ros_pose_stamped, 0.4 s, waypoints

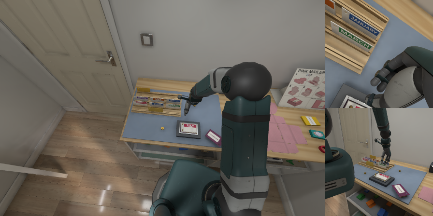R 469 257 129, -46 0 -89, 88 15 -45, 15, tips 15 32 124, 21 62 125, 4 62 126. Base. Head 26 57. Camera 2 204 875, 48 24 -84, 44 -90 0
pose: {position: {x: 0.4693, y: 0.2569, z: 0.1293}, orientation: {x: -0.632, y: -0.738, z: 0.155, w: 0.178}}
gripper: {position: 0.0154}
thumb: {thumb_x: 0.0153, thumb_y: 0.0318, thumb_z: 0.1244}
index: {index_x: 0.0210, index_y: 0.0623, index_z: 0.1252}
middle: {middle_x: 0.0045, middle_y: 0.0621, middle_z: 0.1256}
base: {forward: 0.0000, left: 0.0000, turn_left: 0.000}
head: {pan: 0.456, tilt: 1.001}

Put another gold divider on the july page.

pose: {position: {x: 0.4549, y: 0.4028, z: 0.1097}, orientation: {x: -0.530, y: -0.840, z: -0.019, w: 0.109}}
gripper: {position: 0.0152}
thumb: {thumb_x: 0.0154, thumb_y: 0.0321, thumb_z: 0.1244}
index: {index_x: 0.0209, index_y: 0.0624, index_z: 0.1252}
middle: {middle_x: 0.0045, middle_y: 0.0622, middle_z: 0.1256}
base: {forward: -0.0001, left: 0.0000, turn_left: 0.000}
head: {pan: 0.454, tilt: 1.000}
